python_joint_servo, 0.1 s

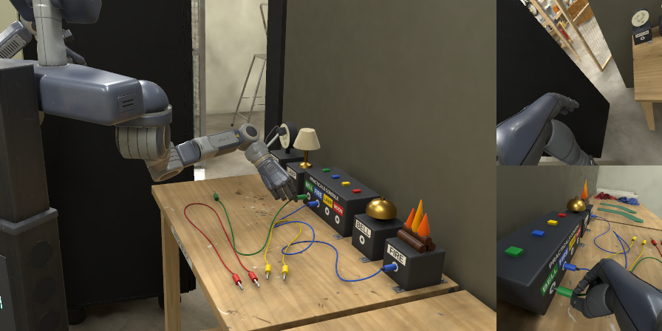R joints -27 62 62 50 -97 -83 128, 607 -337 43, 39 -33 -86, -65 -76 0, 0, tips 15 38 125, 16 55 126, 7 44 74, -10 40 66, -22 39 59. L joints 85 97 -44 109 95 -98 28, 389 338 344, 0 0 -100, -100 0 0, 96, tips 15 12 123, 21 -106 124, 4 -106 125, -13 -107 122, -28 -104 102. Torso joints 576. Base. Camera -779 -976 676, 82 47 -33, 51 -86 2
right.servo_j([-0.469, 1.081, 1.088, 0.879, -1.701, -1.457, 2.230])
right.gripper.move(0.000)
right.move_thumb(0.015, 0.038, 0.125)
right.move_index(0.016, 0.055, 0.126)
right.move_middle(0.007, 0.044, 0.074)
right.move_ring(-0.010, 0.040, 0.066)
right.move_little(-0.022, 0.039, 0.059)
left.servo_j([1.479, 1.697, -0.771, 1.903, 1.666, -1.704, 0.492])
left.gripper.move(0.096)
left.move_thumb(0.015, 0.012, 0.123)
left.move_index(0.021, -0.106, 0.124)
left.move_middle(0.004, -0.106, 0.125)
left.move_ring(-0.013, -0.107, 0.122)
left.move_little(-0.028, -0.104, 0.102)
torso.move(0.576)
base.move(0.000, 0.000, 0.000)

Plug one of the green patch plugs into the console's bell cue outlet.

right.servo_j([-0.468, 1.081, 1.088, 0.878, -1.701, -1.456, 2.231])
right.move_thumb(0.017, 0.055, 0.119)
right.move_index(0.019, 0.040, 0.120)
right.move_middle(0.007, 0.044, 0.071)
right.move_ring(-0.010, 0.040, 0.064)
right.move_little(-0.021, 0.040, 0.056)
